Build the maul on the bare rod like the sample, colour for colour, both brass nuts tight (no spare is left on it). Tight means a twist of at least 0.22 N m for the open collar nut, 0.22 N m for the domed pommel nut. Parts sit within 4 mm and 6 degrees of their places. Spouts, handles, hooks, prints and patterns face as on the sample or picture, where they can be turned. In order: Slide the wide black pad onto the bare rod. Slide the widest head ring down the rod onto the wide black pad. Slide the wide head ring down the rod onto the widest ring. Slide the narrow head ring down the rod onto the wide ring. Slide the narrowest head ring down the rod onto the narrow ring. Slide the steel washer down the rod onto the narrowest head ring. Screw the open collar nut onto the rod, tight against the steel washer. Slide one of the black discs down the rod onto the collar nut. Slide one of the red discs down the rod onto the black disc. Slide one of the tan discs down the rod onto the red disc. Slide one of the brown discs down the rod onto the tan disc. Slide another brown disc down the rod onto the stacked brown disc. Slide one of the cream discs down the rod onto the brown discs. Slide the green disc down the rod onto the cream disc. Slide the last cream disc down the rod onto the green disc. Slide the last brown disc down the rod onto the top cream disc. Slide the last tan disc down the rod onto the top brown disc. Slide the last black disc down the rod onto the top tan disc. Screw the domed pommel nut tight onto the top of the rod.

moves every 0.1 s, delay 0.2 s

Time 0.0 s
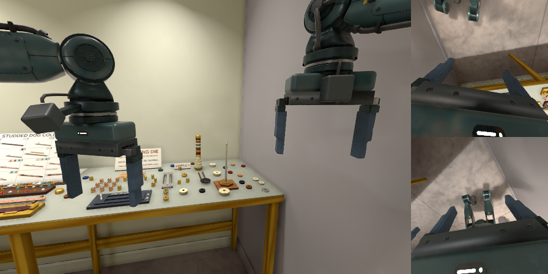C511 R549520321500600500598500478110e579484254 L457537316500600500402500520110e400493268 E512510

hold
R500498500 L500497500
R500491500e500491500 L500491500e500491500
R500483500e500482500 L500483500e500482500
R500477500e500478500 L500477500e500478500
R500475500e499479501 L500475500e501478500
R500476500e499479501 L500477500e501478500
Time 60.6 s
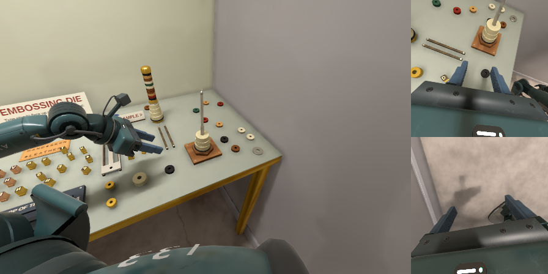C542 R581741181497598480417487445110e578613206 L463588339560570539553502415052e374550268 E521542

L488510484499508501500e501508480
L491512489499507501500
L494517492
L495521495
L497518497500500500500
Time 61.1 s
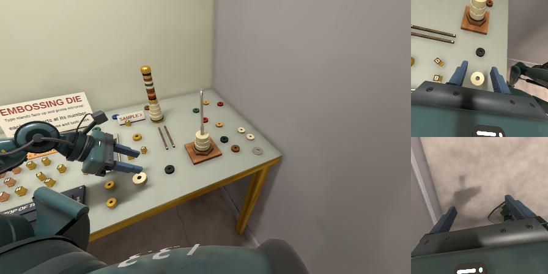C542 R581741181497598480417487445110e578613206 L453594328565571527537502407052e374555251 E521542

L499513499
hold
L500502500
hold
L500500500
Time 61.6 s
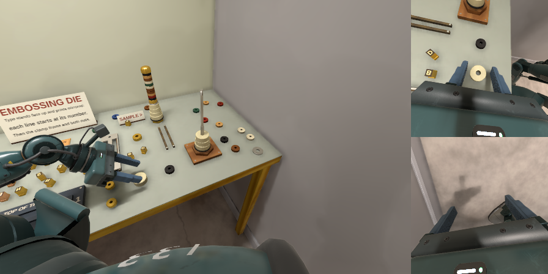C542 R581741181497598480417487445110e578613206 L452601327565571527536502407052e374555250 E521542

L500500500
L500505499
L500511498
L499514498
L499515499e498493504
L500512500e498490508
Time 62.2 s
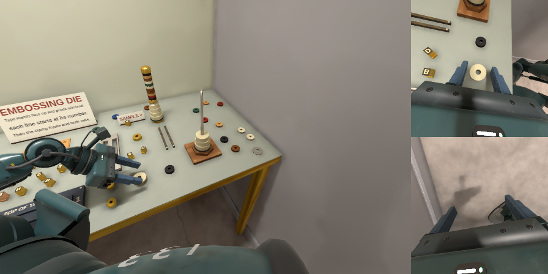C542 R581741181497598480417487445110e578613206 L452604326565571527536502407052e374555250 E521542

L500508500e498491506
hold
hold
L500500500
L500500500500500500480
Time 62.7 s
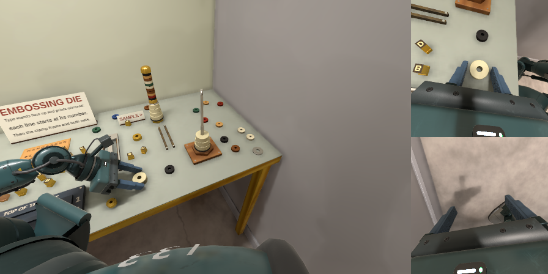C542 R581741181497598480417487445110e579613206 L452609326566571526536502407052e373551252 E521542

Le499495502
hold
hold
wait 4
L500492500
L500483501
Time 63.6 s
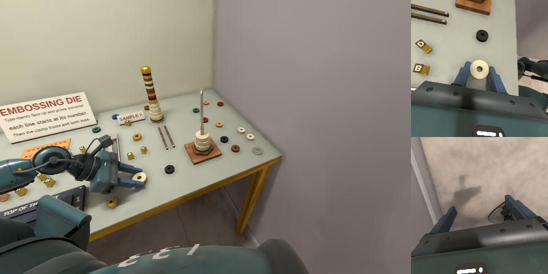C542 R581741181497598480417487445110e578613206 L452609326566571526536502407040e373550253 E521542

L501472504500499500500
L502463510500497500500
L504460521500493500500e500501512
L507462532500489500500
L509463538500486499500
